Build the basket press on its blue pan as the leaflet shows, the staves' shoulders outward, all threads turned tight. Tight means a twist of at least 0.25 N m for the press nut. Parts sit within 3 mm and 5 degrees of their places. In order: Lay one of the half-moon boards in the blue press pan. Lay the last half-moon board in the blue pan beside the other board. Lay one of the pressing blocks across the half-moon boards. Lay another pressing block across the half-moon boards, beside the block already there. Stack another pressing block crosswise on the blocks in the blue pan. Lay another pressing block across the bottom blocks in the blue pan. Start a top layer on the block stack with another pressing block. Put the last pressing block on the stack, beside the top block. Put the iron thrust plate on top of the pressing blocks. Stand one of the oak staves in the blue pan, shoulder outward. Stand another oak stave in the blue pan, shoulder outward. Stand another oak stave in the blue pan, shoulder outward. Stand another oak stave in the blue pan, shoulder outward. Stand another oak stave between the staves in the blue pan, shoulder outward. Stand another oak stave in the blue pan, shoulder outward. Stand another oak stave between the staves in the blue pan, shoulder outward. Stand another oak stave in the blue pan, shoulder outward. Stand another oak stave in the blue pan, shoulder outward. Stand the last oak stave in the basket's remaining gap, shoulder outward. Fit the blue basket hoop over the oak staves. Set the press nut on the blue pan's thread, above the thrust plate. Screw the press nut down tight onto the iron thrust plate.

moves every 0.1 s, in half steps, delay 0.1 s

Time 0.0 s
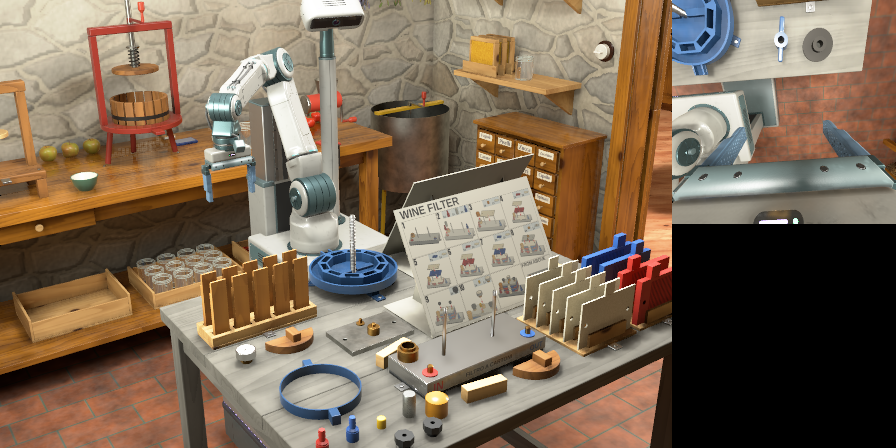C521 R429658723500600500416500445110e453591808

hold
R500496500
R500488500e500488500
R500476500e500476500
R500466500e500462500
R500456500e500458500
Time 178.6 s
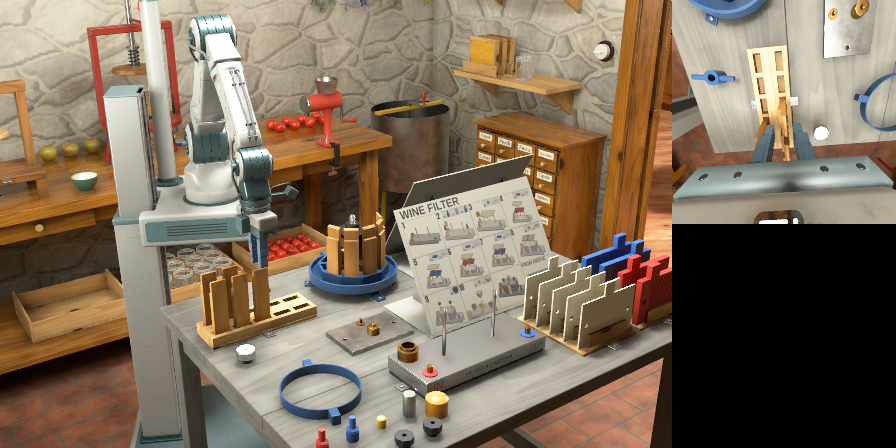C521 R454674645500600500554500416026e428555705

R500534500
R500524500
hold
hold
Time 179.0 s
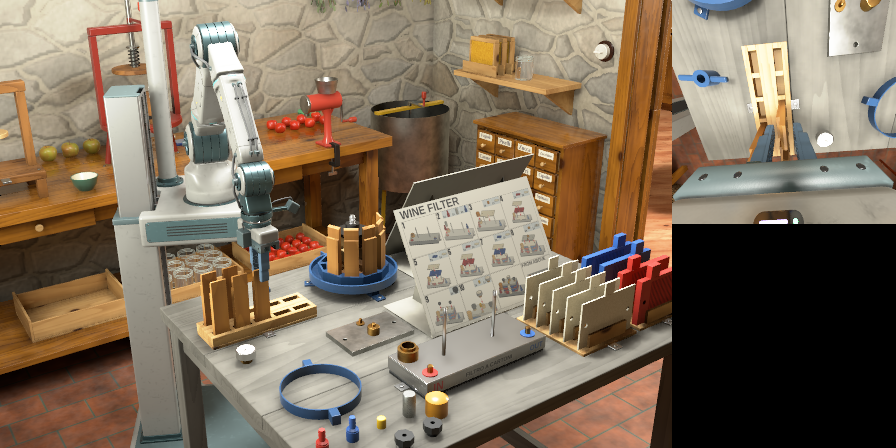C521 R454681645500600500554500416026e430558701

hold
R500500502500500500474
hold
hold
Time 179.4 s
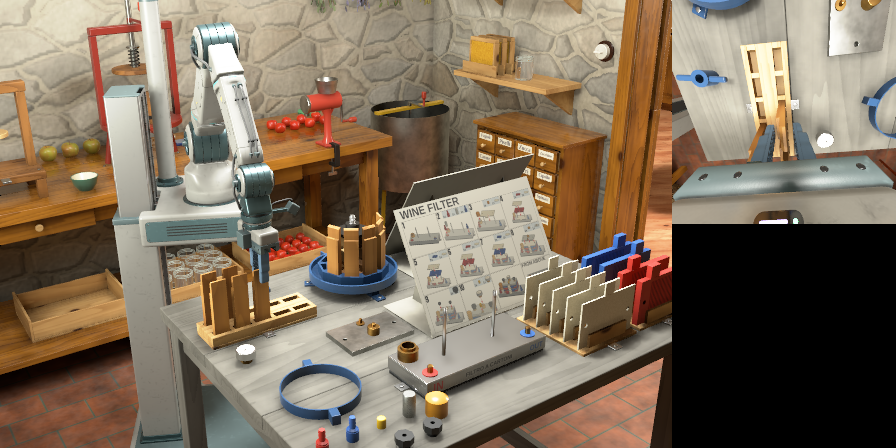C521 R454681645500600500554500416012e430558701

hold
R500486500
R500458500
R500434500
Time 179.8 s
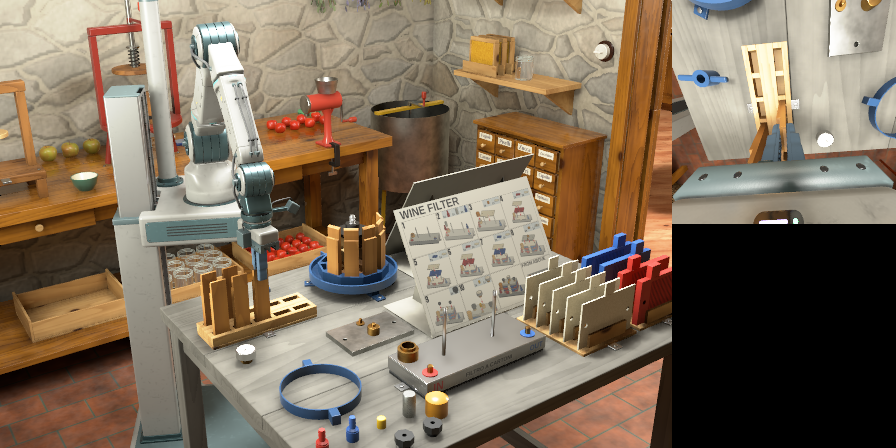C521 R454680645500600500554500416007e430558701

R502422502500498500500
R513428523500492500500
R531442556500482500500
R547460589500474502500
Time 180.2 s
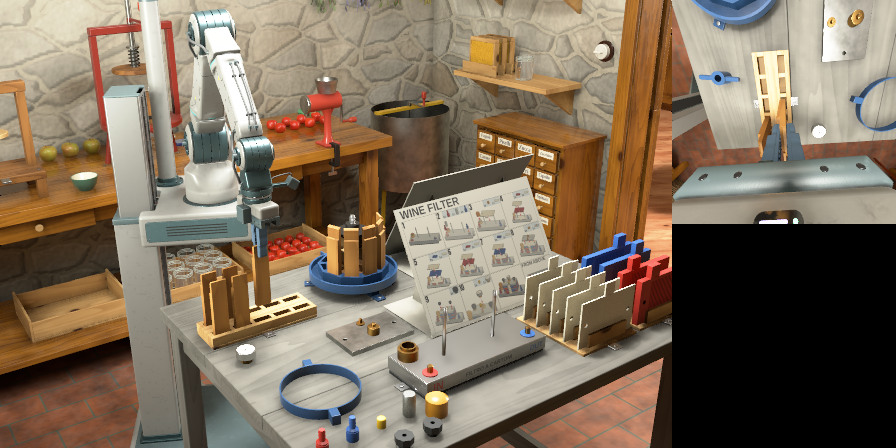C521 R456666648500600500557500418007e427552709

R556476603500472502500
R560486606500472500500
R558492606502474500500
R558494608502474500500
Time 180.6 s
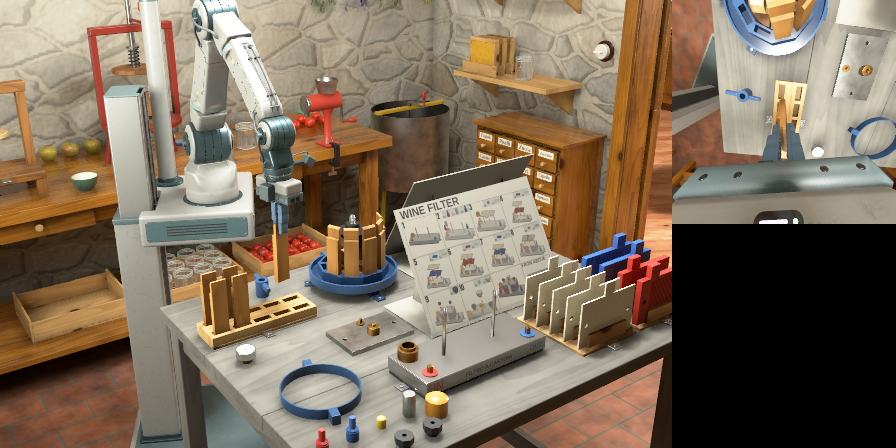C521 R467661668500600499571500430007e428545722

R560496610500476500500
R560498608500476500500
R560500608500474500500
R558506606502474500500
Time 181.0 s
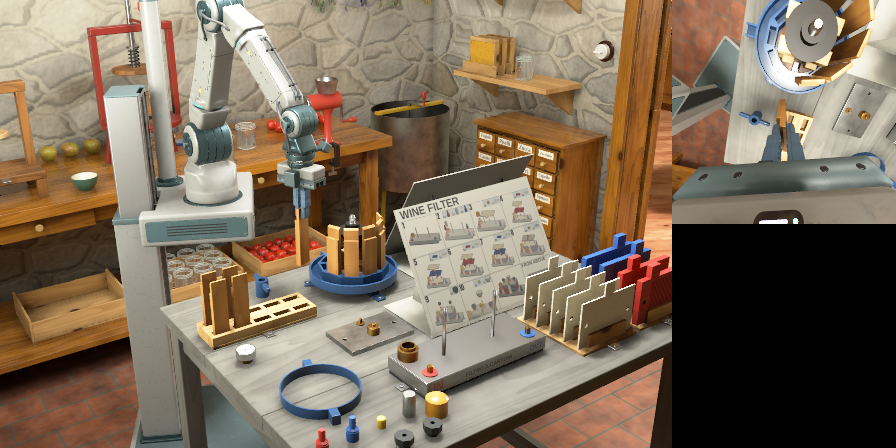C521 R478660690500600499582500443007e429542732

R558512606502472498500
R551522593502474498500
R538534568500478500500
R522536539500486500500
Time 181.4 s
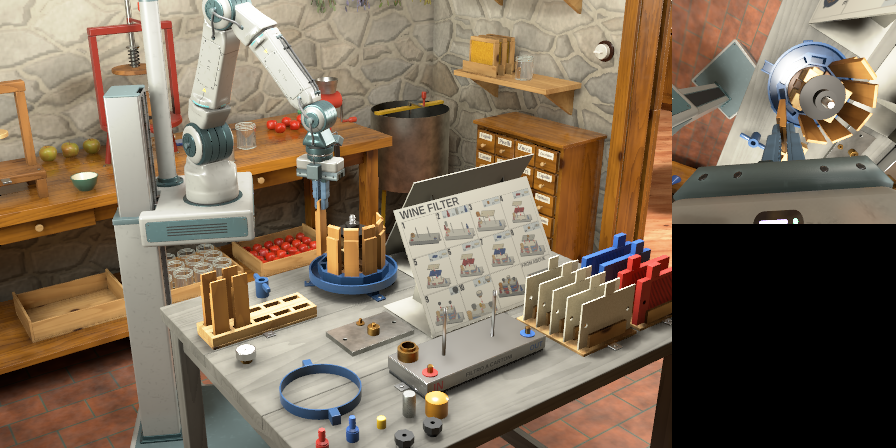C521 R489663710500600500591500459007e433541737

R509522515
hold
R500498500
hold
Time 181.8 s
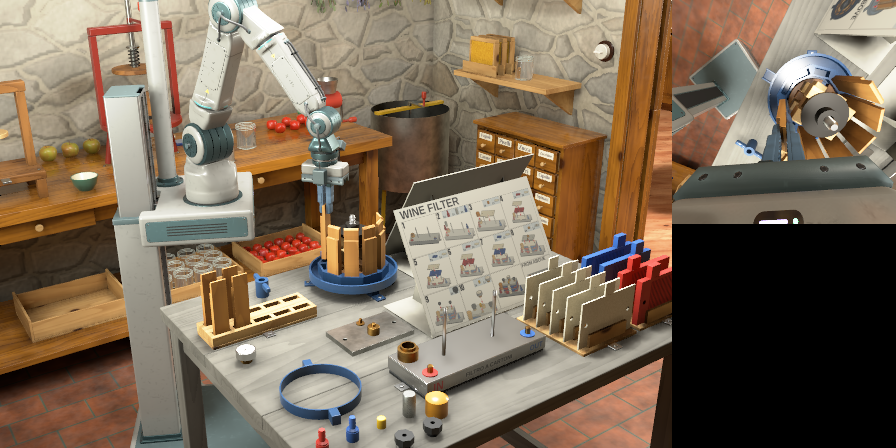C521 R491667713500600500593500463007e437542736

hold
hold
R498512498
R496526498502498500500
R498536498
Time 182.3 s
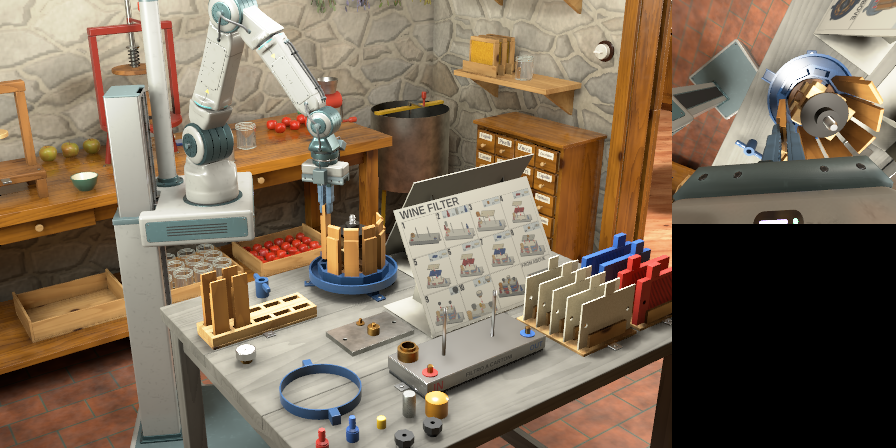C521 R491668713500600500593500463007e437543736

R498536498
R500528500
R500518500
R500508500
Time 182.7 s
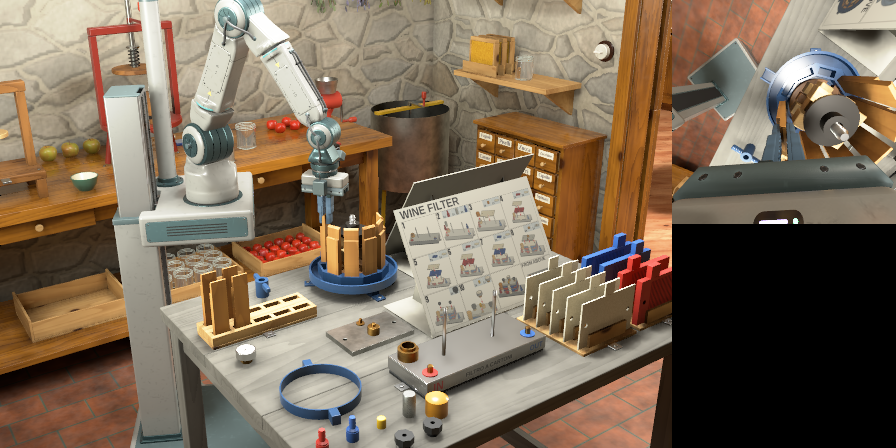C521 R491675712500600501593500464007e441545732

hold
hold
R500502500500500500513
hold
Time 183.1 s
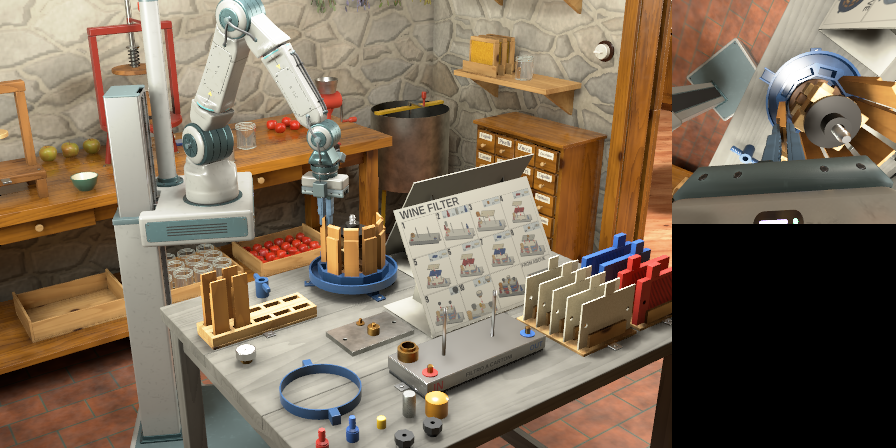C521 R491675712500600501593500464007e442545731

hold
hold
R500486500
R500460500
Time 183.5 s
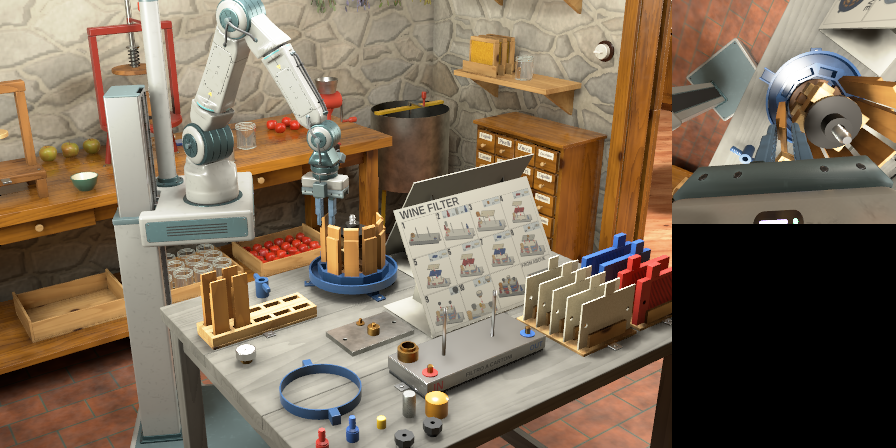C521 R491676712500600501593500464020e442546731

R490438491500506500500
R475428475500516500500
R457440451500524500500
R440464428500526500500
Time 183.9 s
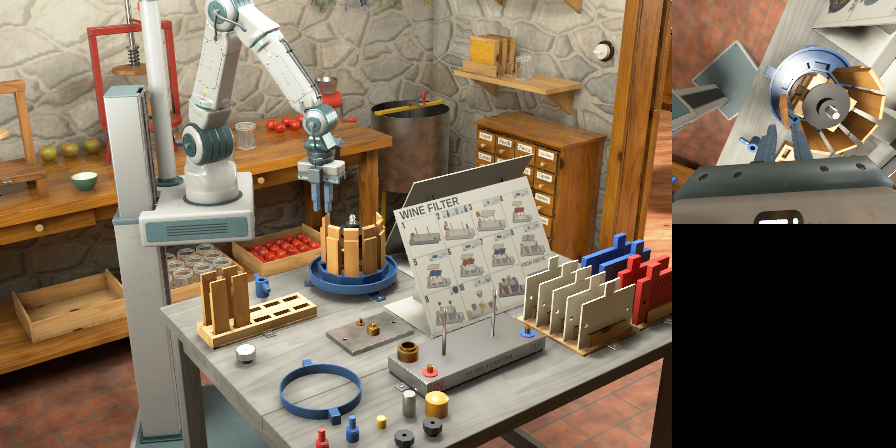C521 R488664709500600500591500458020e434542736

R429486416500526500506
R423500409500526502500
R423506409500526502500
R423512409500524500500
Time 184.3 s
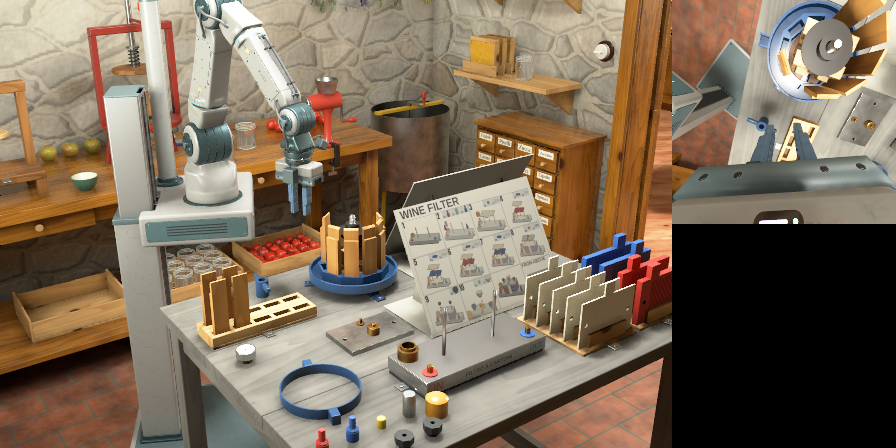C521 R473661692500600501581500442026e428540736

R423516411498524500500e483510455
R423520411498522500500e483514451
R425520411500522500500
R425520411500522500500
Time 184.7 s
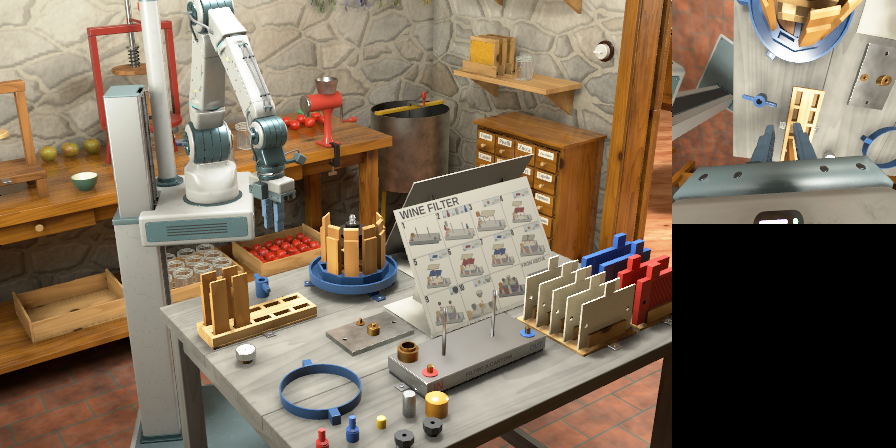C521 R458664674500600500571500430026e424542728

R425520411498522502500
R425520411498522502500
R431520418500520500500
R442516430500518500500
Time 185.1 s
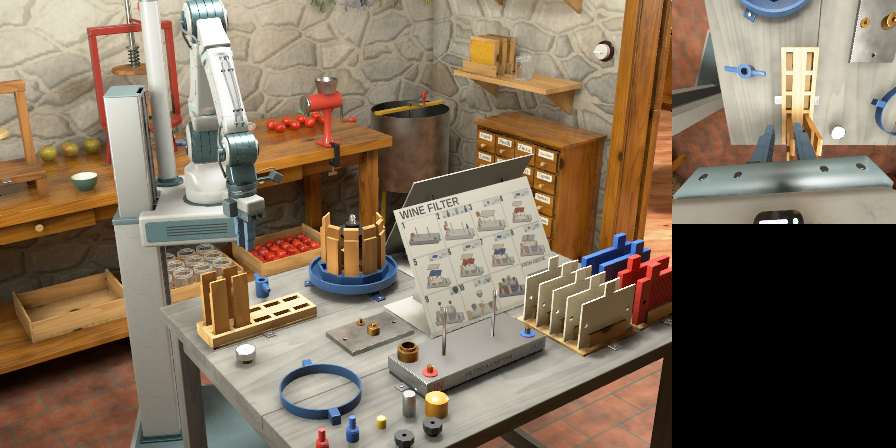C521 R442669655500600500558500419026e421548714

R461510454498512500500
R483504479
hold
hold
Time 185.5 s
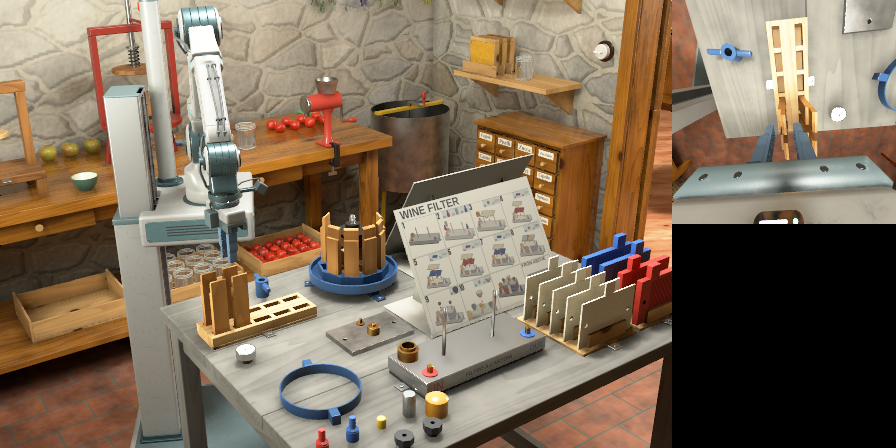C521 R437670648500600500554500416026e420550710

R498518500
R498536500
R498548500
R500544498
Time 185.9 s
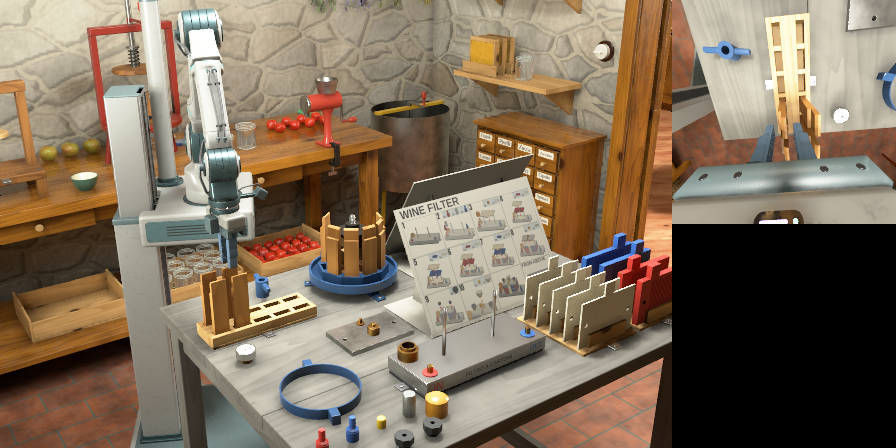C521 R436675648500600500554500416026e420551708

R500534500
R500524500500500500474
R500512500
hold
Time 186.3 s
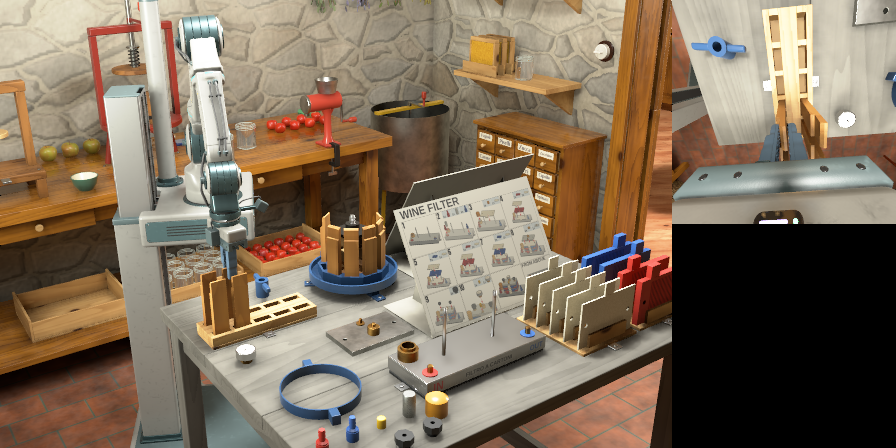C521 R436681648500600500554500416007e421554704

hold
R500498500
R500476500
R500448500
R500426502
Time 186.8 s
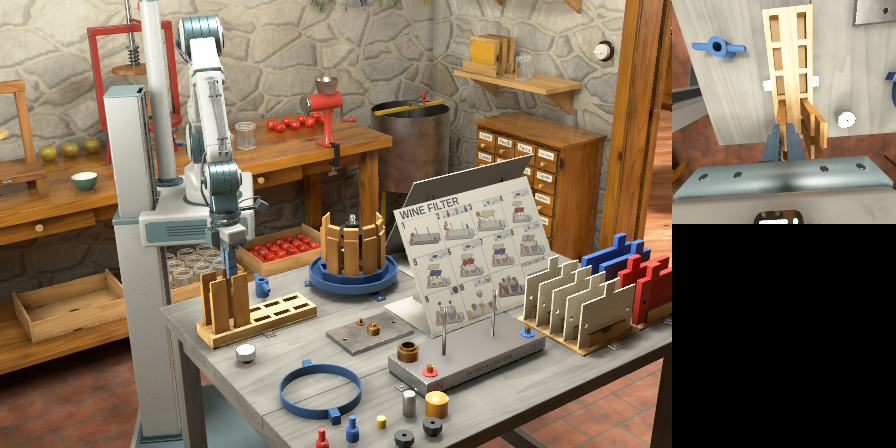C521 R436680648500600500554500416007e421554704

R506422508500494500500
R530434530502474500500
R559450556502454502500
R578470577500444502500
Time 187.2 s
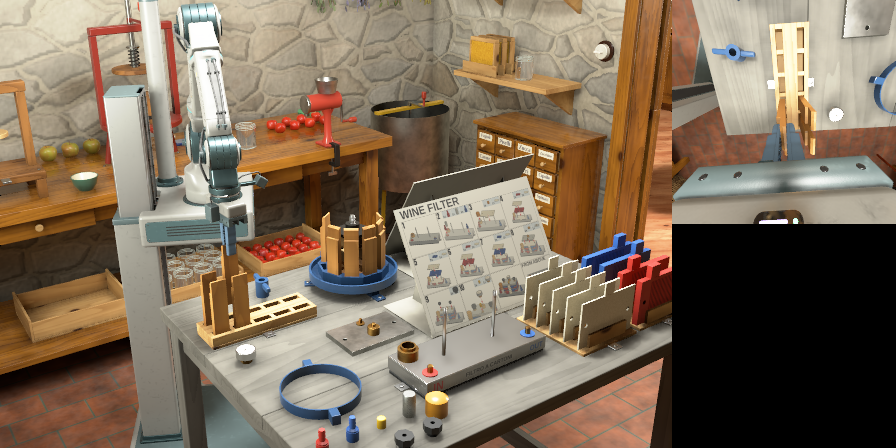C521 R438665650500600500559500419007e419548714

R585482583500444500500
R585490585500446500500
R587492583502448500500
R587496585502450500500
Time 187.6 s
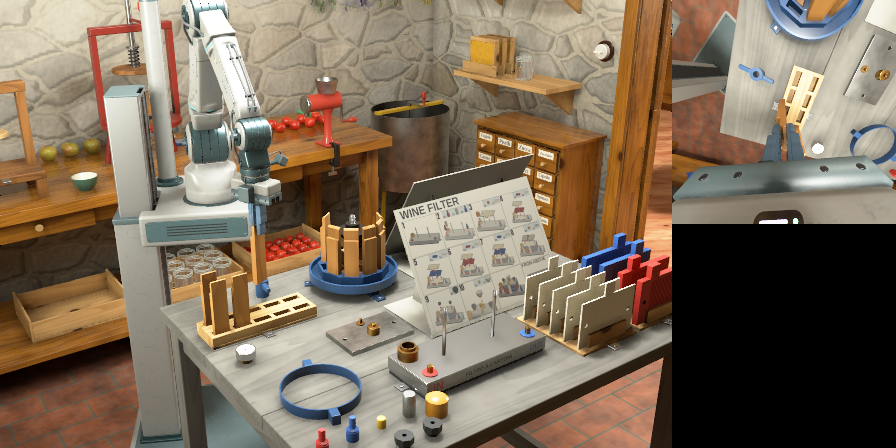C521 R454661666500600499585500447007e422543724

R587498583502450498500
R585500585500450498500
R587502583500448500500
R585508585500446500500
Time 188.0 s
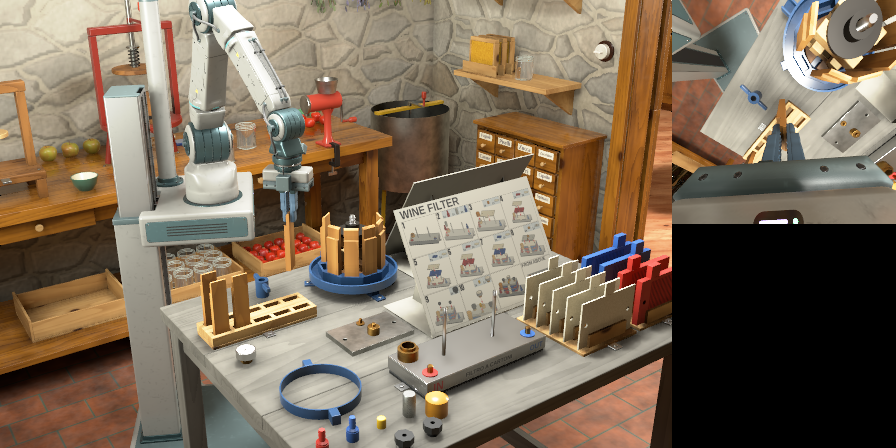C521 R472660683500600500598500480007e426542730

R583516579502446500500
R564530564502452500500
R544538543500462498500
R521530519500480498500
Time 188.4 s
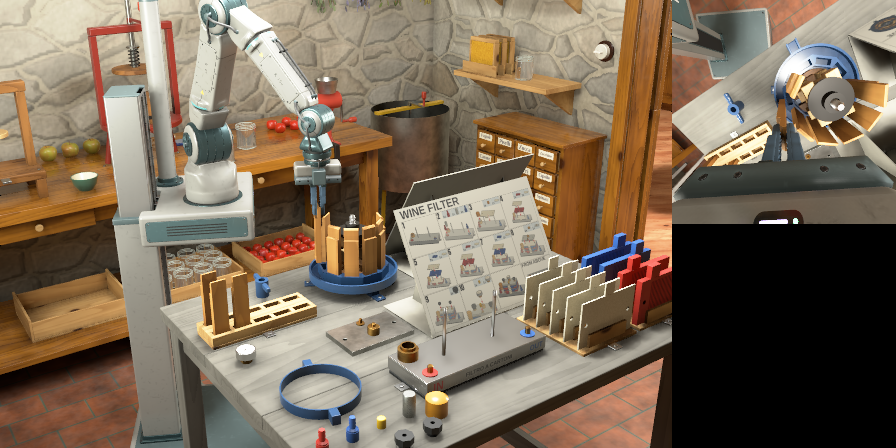C521 R488663699499600500599501516007e432543730

hold
R500500500500500500500
hold
hold
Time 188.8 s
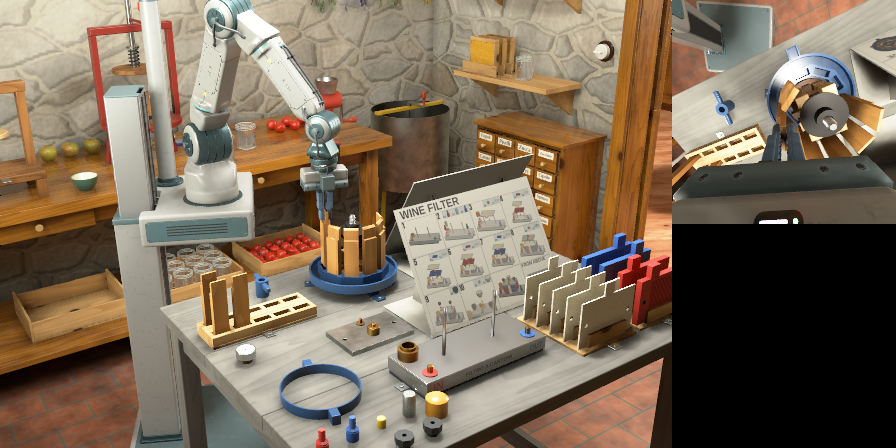C521 R490667702500600500597500525007e435544728

R498512498
R498526498
R498536500
R500534500
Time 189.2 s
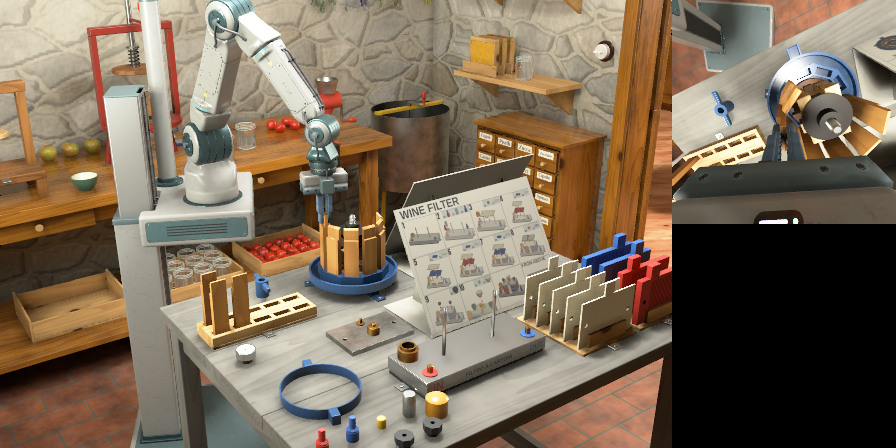C521 R490671701500600500597500525007e436545727

R500526500
R500518500
hold
hold
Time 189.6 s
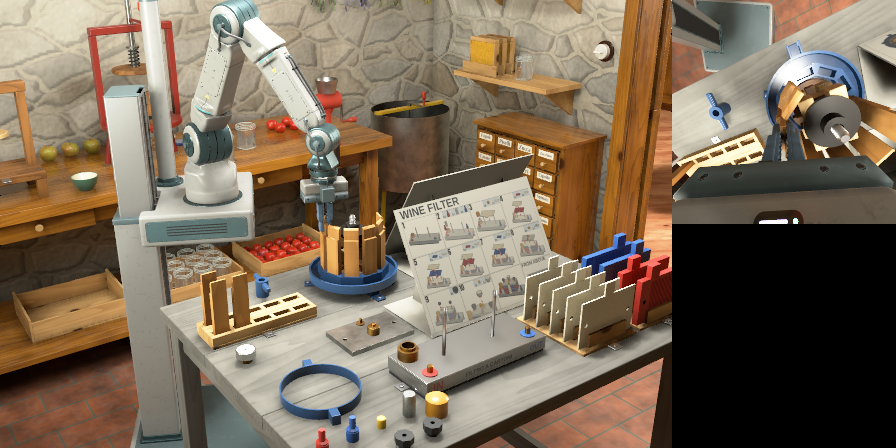C521 R490675701500600500597500525007e439547724

R500504500500498500513
hold
hold
hold
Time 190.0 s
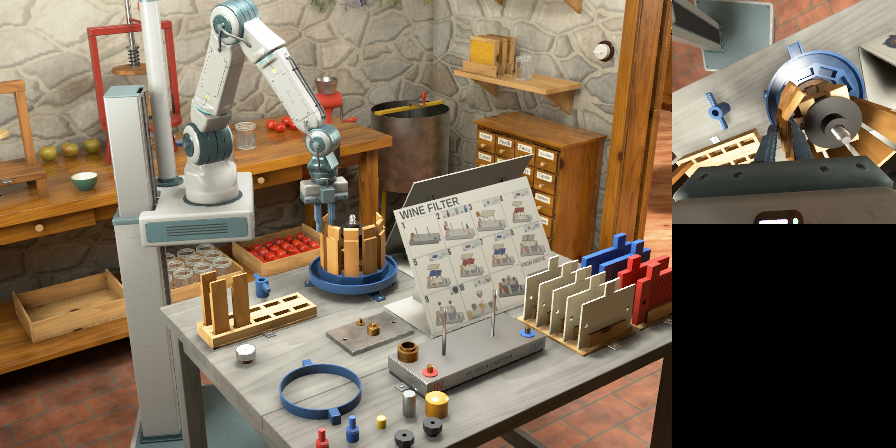C521 R490676701500600500597500526020e439548724

R500496502
R500474500
R498446498500502500500
R491422489500508500500
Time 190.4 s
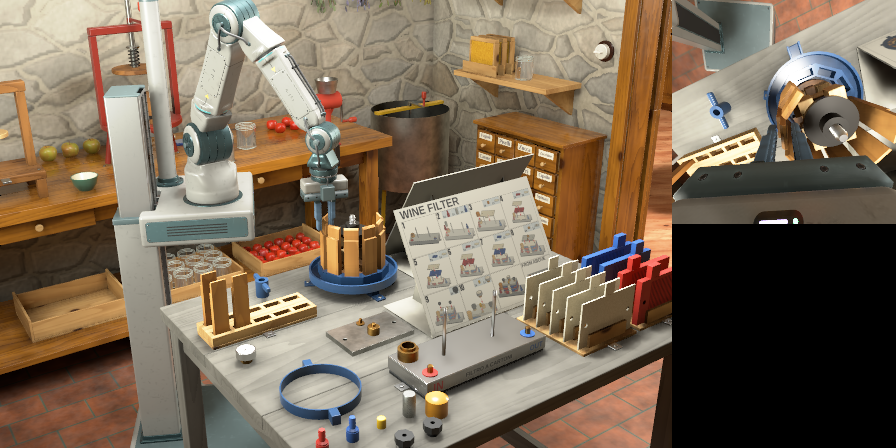C521 R490672701500600500597500526020e438547724

R481416477500514500500
R463430450500528500500
R444452427500542500506
R433480410500552500500
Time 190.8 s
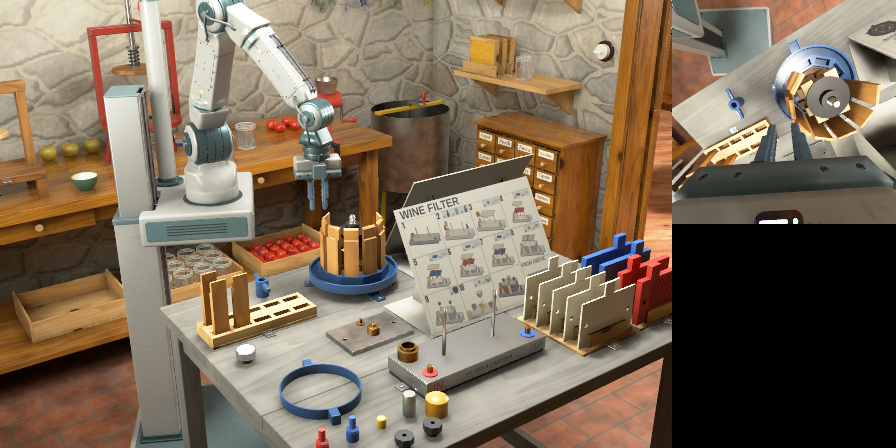C521 R485658695500600500599500512020e430542732

R431498406500554500500
R431512406500554500500
R431518406500554500500
R429526408500554500500
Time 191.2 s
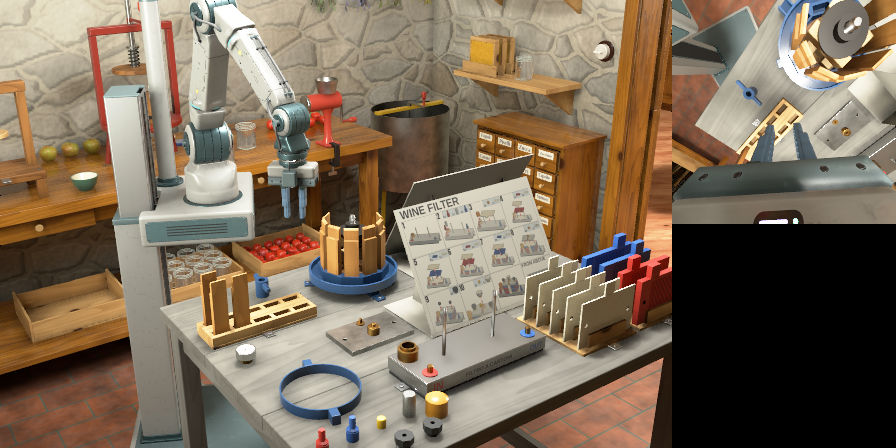C521 R471657676500600500597500475026e426542729

R431528408500552500500e489522443
R431530408500552500500
R431532408500552502500
R433534408498552502500
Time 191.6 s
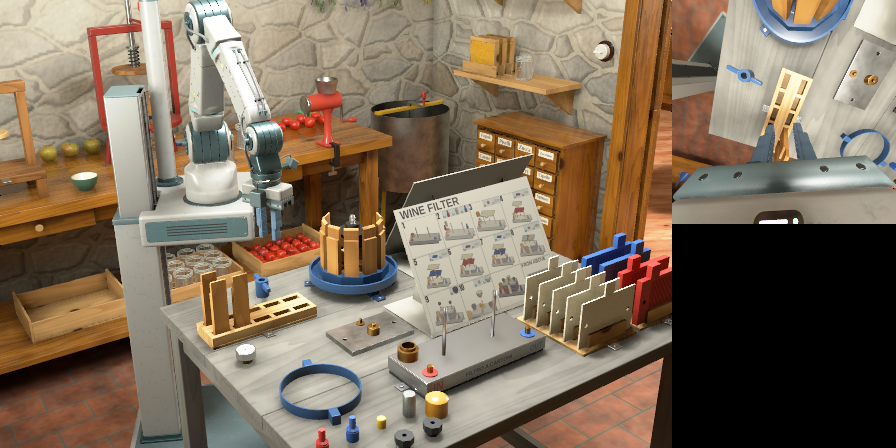C521 R457663657500600501581500442026e424546718

R435532412498550500500
R442526424498544500500
R454520439500534500500
R478510467500520500500
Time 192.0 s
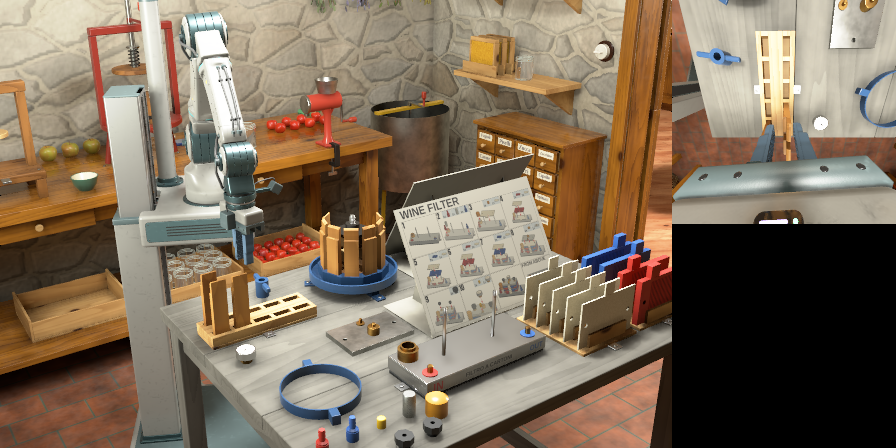C521 R445669641500600500558500419026e423553706

R491504487
hold
hold
hold
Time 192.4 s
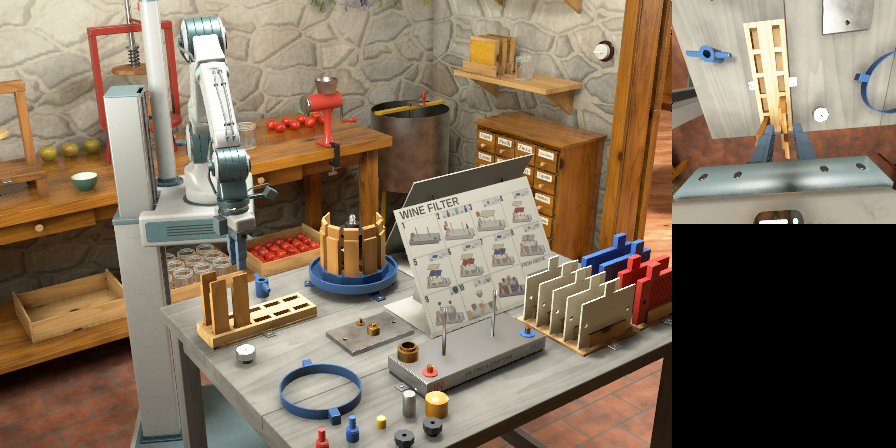C521 R443670638500600500553500415026e423555703

R502518500
R502538500
R500550500
R500544500
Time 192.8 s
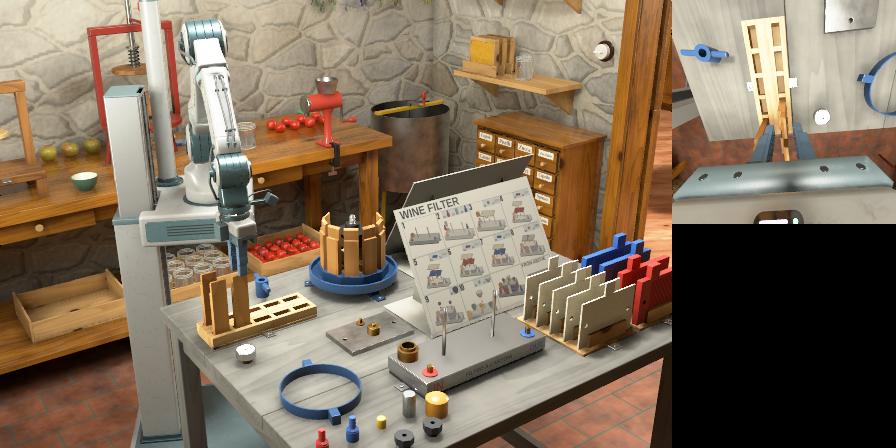C521 R443675638500600500554500416026e423557701

R500534502498500500500
R500524502
hold
hold
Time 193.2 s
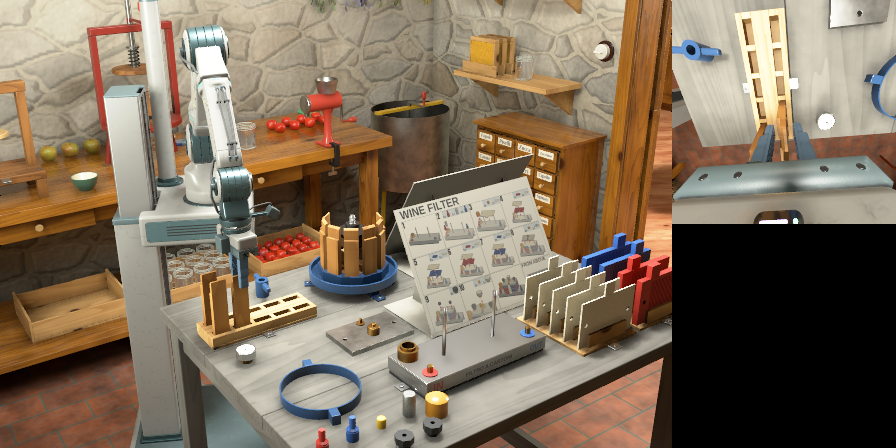C521 R443681638500600500554500416026e424560698

hold
R500500500500500500474
hold
hold
hold
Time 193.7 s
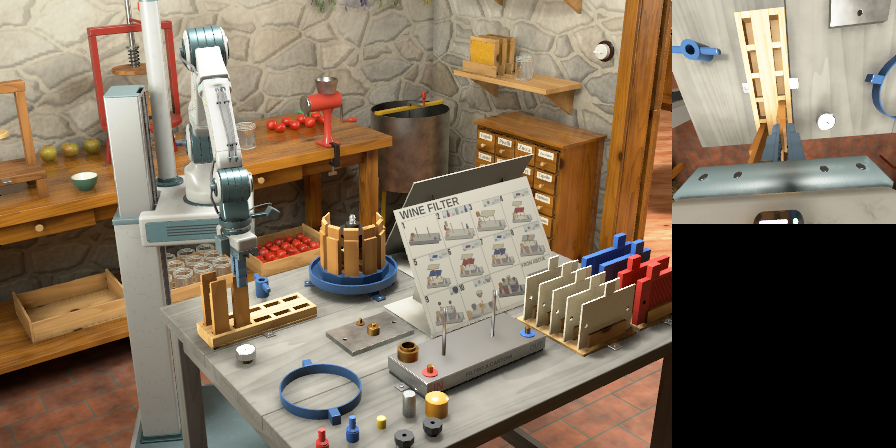C521 R443681638500600500554500416007e424560698

R500486500
R500460500
R500436500
R500426500
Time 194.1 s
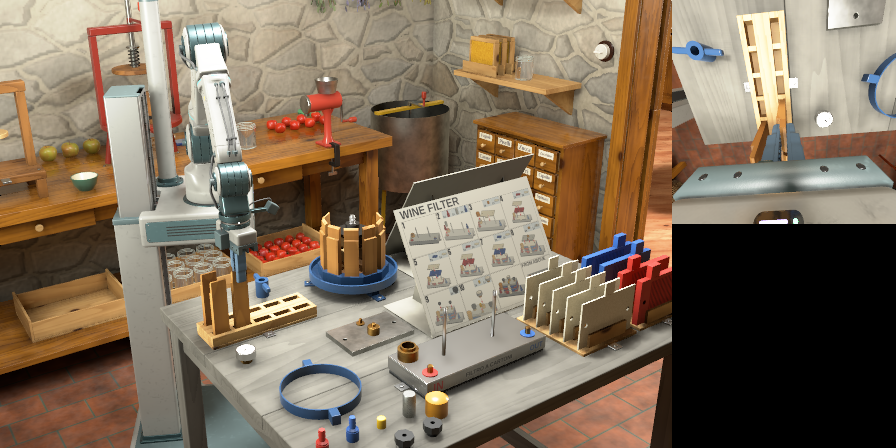C521 R443677638500600500554500416007e424558699

R504420506
R511410517
R526408538
R539416558
